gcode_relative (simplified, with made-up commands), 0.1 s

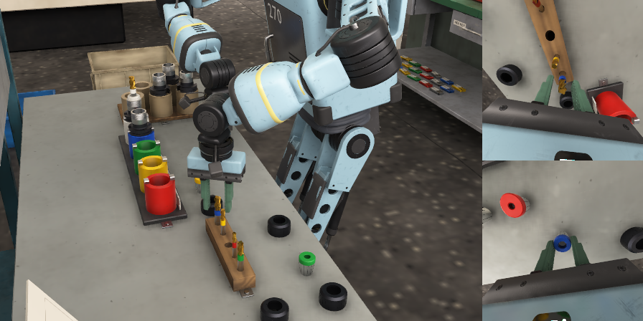R 295 76 41, 1 0 -100, -1 -100 0, 31. L 388 395 79, 0 -1 -100, 87 -50 0, 35. Base. Camera 652 1359 727, -27 -83 -48, -95 31 0

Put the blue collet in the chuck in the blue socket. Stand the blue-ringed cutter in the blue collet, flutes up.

T1 G91 G1 X0.0 Y0.0 Z0.0 A0.0 B0.0 C0.0 S19.6
T2 G91 G1 X0.0 Y0.0 Z0.0 A0.0 B0.0 C0.0 S7.4
